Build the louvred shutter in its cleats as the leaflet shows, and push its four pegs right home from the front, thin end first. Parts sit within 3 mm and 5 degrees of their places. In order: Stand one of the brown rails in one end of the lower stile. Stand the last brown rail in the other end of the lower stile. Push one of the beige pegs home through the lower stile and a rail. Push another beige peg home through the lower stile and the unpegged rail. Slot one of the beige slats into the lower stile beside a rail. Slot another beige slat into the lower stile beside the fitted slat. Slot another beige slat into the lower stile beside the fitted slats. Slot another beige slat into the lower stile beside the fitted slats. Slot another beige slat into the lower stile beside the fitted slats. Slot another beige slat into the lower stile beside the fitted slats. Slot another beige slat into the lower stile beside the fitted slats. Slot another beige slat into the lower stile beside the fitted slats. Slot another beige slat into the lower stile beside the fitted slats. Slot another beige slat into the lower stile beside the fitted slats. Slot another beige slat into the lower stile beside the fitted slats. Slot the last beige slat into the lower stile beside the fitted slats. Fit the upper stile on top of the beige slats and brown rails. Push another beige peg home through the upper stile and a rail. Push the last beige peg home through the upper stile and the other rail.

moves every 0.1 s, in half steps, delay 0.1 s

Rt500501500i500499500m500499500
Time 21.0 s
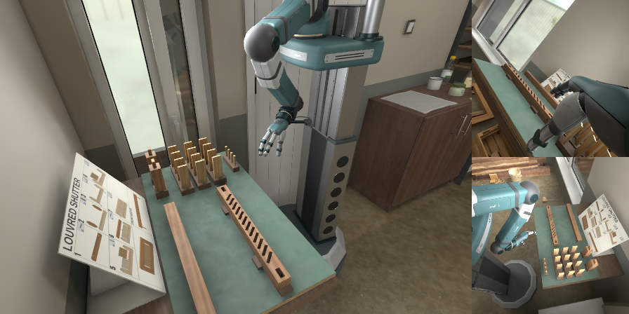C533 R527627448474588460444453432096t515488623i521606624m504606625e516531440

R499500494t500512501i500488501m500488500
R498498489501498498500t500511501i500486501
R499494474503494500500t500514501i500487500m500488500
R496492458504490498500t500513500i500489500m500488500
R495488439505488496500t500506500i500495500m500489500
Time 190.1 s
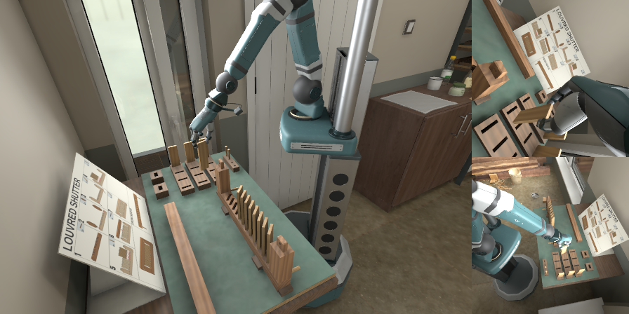C533 R461615449485597518424500435019t515523624i515569625m506544563e546500485

R522502392499476502500
R533500395499476502500
R543500398497476500500
R552500399497476500500
R558502404498476499500
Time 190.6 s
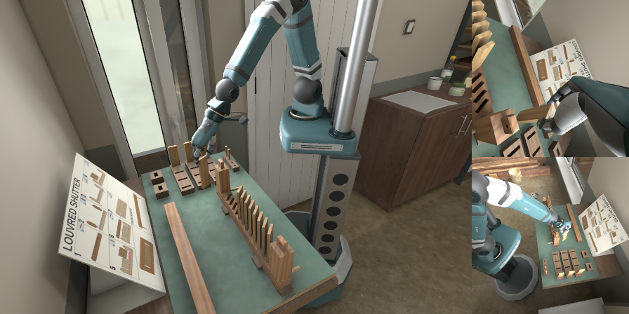C533 R467615422481597514440500420019t515523624i515569625m506545563e543502477

R569500417500476500500
R581500433500476500500
R586498451498480499500
R578500468498484499500
R561510481498488499500
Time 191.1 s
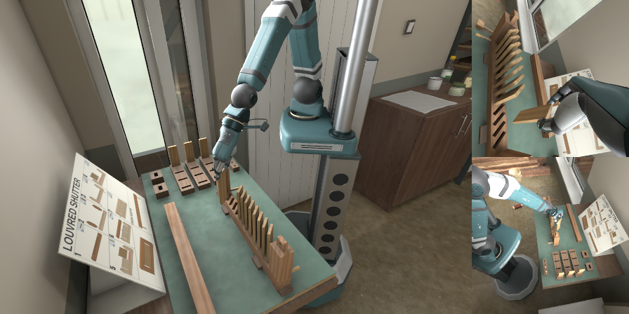C533 R485615402479597510459500409019t515523624i515569625m506545563e547502473

R541522488500492500500
R522526494500496500500
R508522496
R504516498
hold
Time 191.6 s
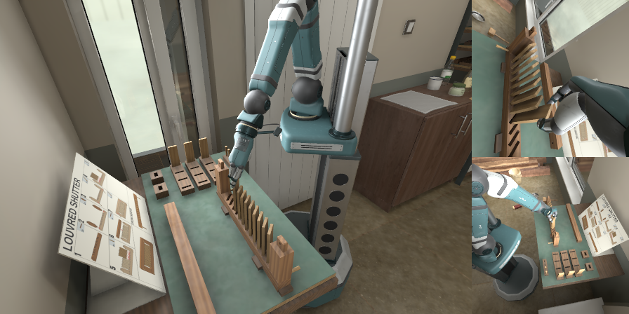C533 R494620399478597508465500406019t515523624i515569625m506545563e548503471

R503500500500500500500
hold
hold
hold
hold
hold
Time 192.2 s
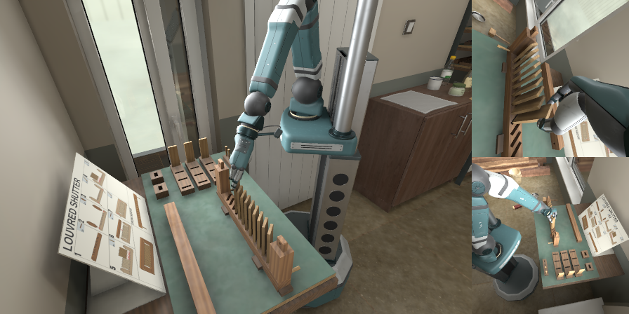C533 R494621399478597508465500406019t515523624i515569625m506545563e548503470

R499506502
R499510502
R499512502
R500514500
R500514500
R500512500
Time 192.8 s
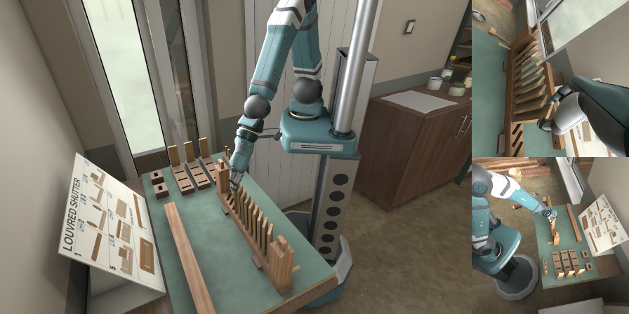C533 R494623399478597508465500406019t515523624i515569625m506545563e547504468

R499510502
R499506502
R500504500500498500500
hold
hold
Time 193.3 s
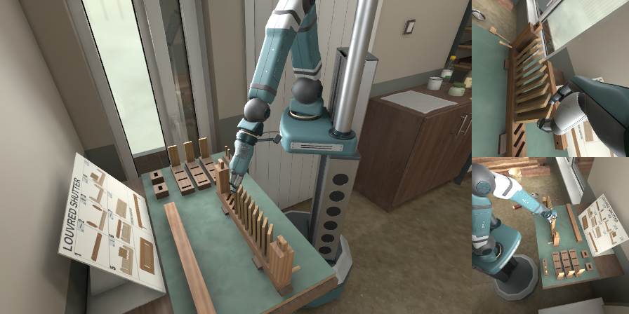C533 R494625400478597508465500406019t515523624i515569625m506545563e545504467

R500502500500500500500t501507499i501493499
Rt500502500i500498500
Rt500499500i500501500
Rt500497500i500503500
Rt500495500i500505500
Rt500494500i500507500m500499505
Rt500497500i500505500m500498507
Ri500502500m500498507
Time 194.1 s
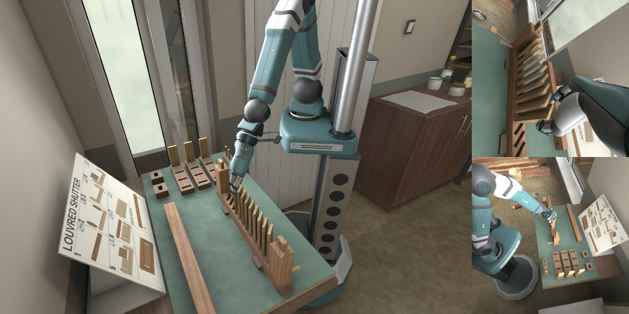C533 R494626399478597508466500406027t515518624i515575626m506544564e545505467

R500498500m500500506
R500492500m500501504
R500482500m500501503
R500468503
R498456506
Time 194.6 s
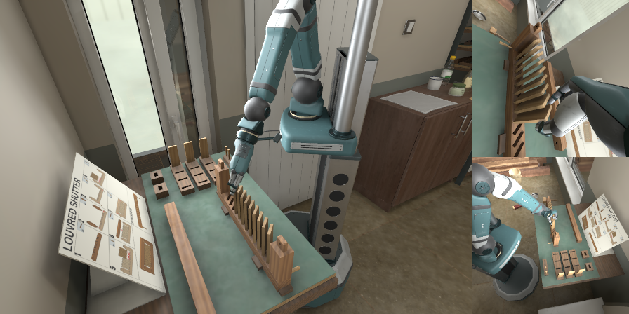C533 R494624399478597508466500406029t515516624i515577626m506543573e546504468

R487452515500504500500
R475458527500510500500
R458476544500514500500
R446490560500518500500
R435498571500522500500
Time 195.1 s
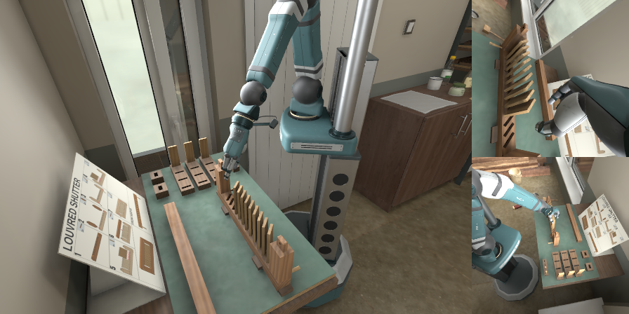C533 R489614405478597510460500409029t515517624i515577626m506543574e551501476

R430500578500524500500
R426500580500526500500
R425500582502526501500
R426500584502524501500
R426500584502524501500
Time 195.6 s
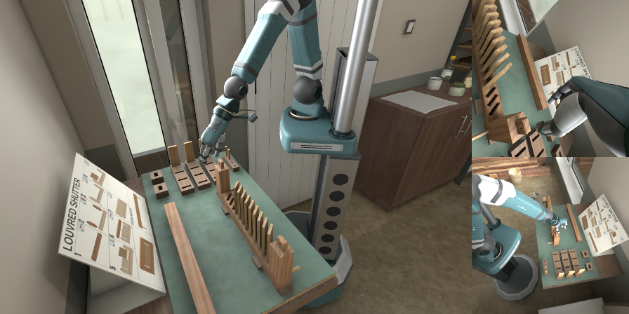C533 R471613425481597514440500420029t515517624i515577626m506543574e547501480

R427500583502524501500
R426500584502524501500
R426500584502524501500
R426500584502522501500
R428500584500522503500
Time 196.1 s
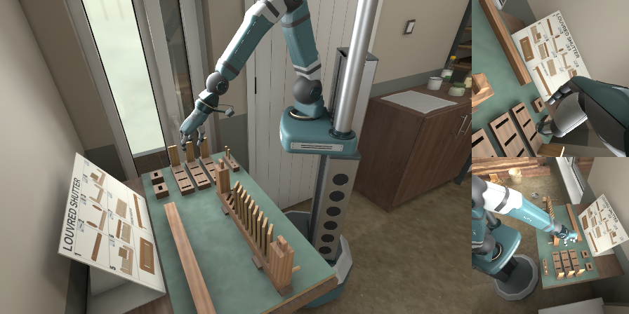C533 R453613446485597518424501435029t515517624i515577626m506543574e540502483

R428500584500522503500
R428500584502520501500
R430502582502518501500
R438514574502516501500
R449530562502514501500
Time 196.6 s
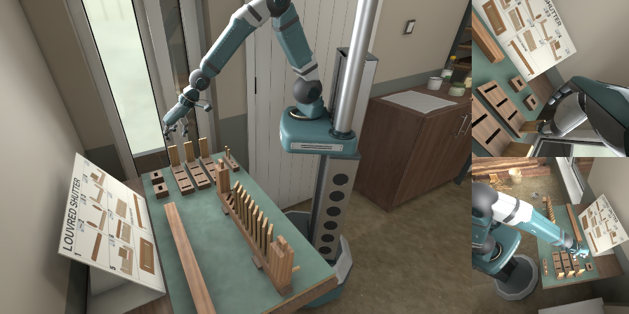C533 R434613467488597521413500451029t515517624i515577626m506543574e530506487

R464548543
R478564526502504501500
R491564513
R498554506
R502536501
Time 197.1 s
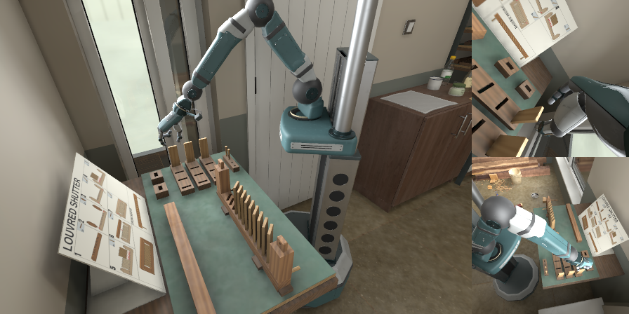C533 R426627477490597522409500458029t515517624i515577626m506543574e518513488

R502522501
R500510500
hold
hold
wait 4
Rt500512500i500488500
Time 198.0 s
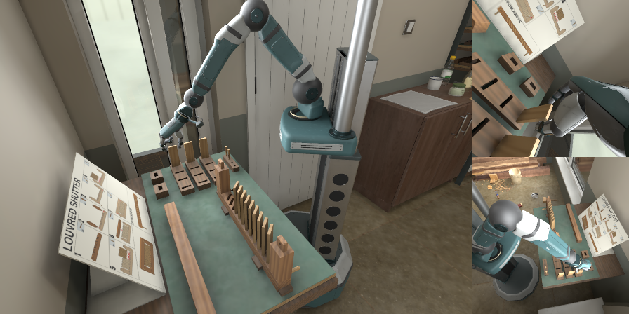C533 R426632477489597523410500457029t515517624i515577626m506543574e514515488

Rt501504500i501496500
Rt500504500i500496500
Rt500501499i500496499
Rt500506499i500491499m500500499
Rt501510498i501488497m500500497
R500496500i501490498
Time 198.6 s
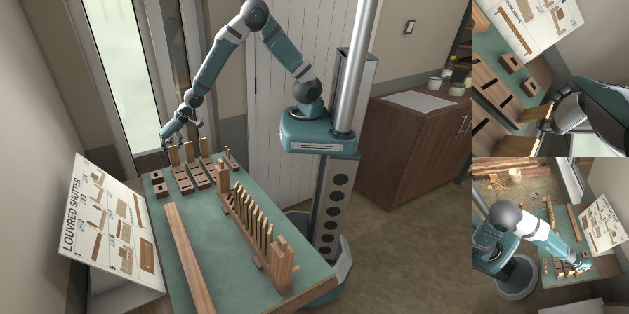C533 R426632477489597523410500457019t515522624i515570626m506543574e514515488

R500488500t501511498m500500497
R500472500m500500497
R502454501m500500497
R502442497m500500497
R504438491
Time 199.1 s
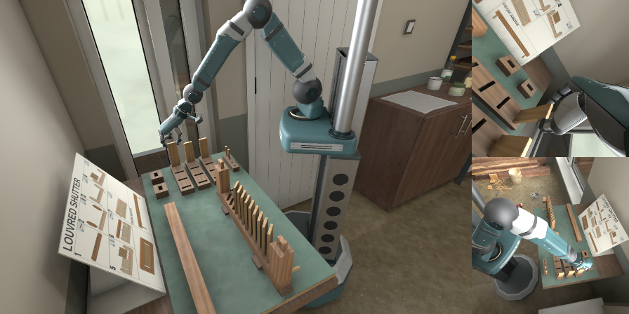C533 R426626477489597523410500457019t515523624i515569625m506544569e518513488

R512448477500496500500t500510498m500500497
R523468455500490500500
R533486432500484500500m500500497
R541494414500480500500
R547500403500478500500
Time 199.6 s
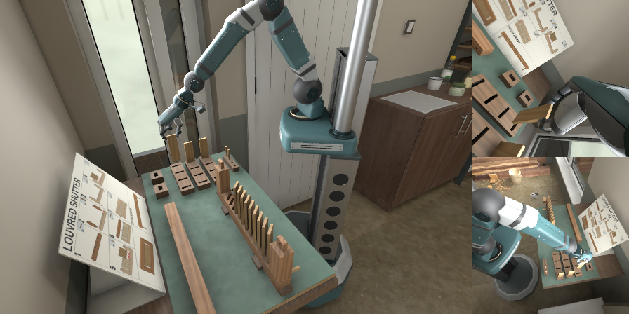C533 R430615467487597522413500451018t515523624i515569625m506544565e527507486

R547500398500476500500m500501499
R550500398501476498500
R550500398500476500500
R555500399500476500500
R559500402500476500500
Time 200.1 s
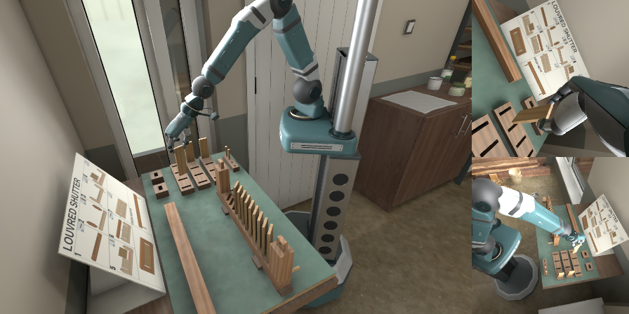C533 R442615442483597519426500433019t515523624i515569625m506545563e532506479

R569500409500476500500
R580500418500476500500
R590500425500476500500
R594500430500476500500
R597500439500476500500
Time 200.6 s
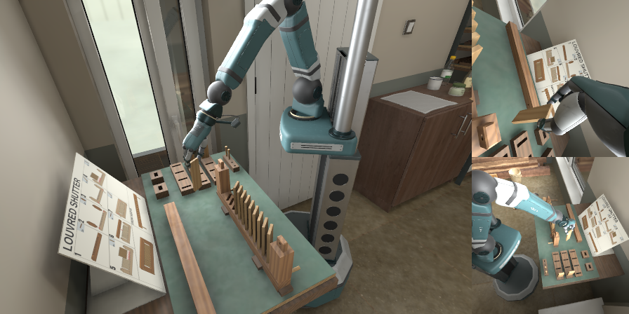C533 R461615419478596516443500418019t515523624i515569625m506545563e539504475

R601500447498476499500
R598500458498478499500
R587500470498482499500
R568506478498486499500
R545520486500490500500
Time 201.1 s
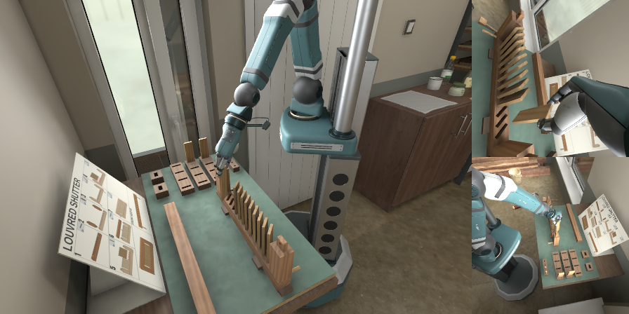C533 R486615407475596511461500408019t515523624i515569625m506545563e549501475

R526526492
R511524495
R504516498501500498500
hold
hold
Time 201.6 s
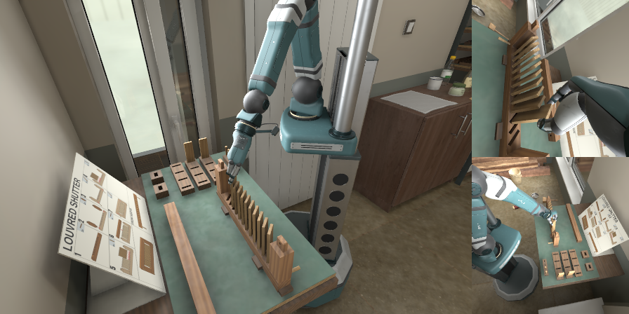C533 R492621405475596510466500406019t515523624i515569625m506545563e548502473

hold
hold
R500500500
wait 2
R500506500
R498512499
R498514499
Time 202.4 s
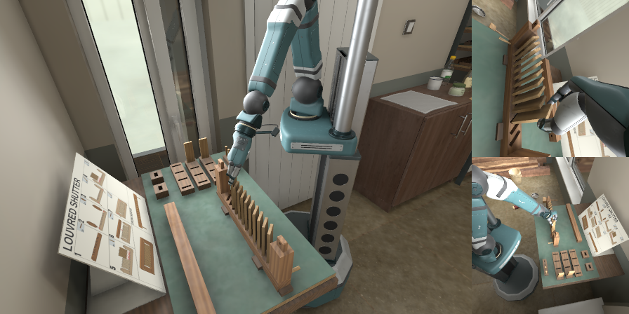C533 R492622405475596510466500406019t515523624i515569625m506545563e548502472

R500512500
R500512500499500502500
R499512502
R498510503
R498508503499500502500
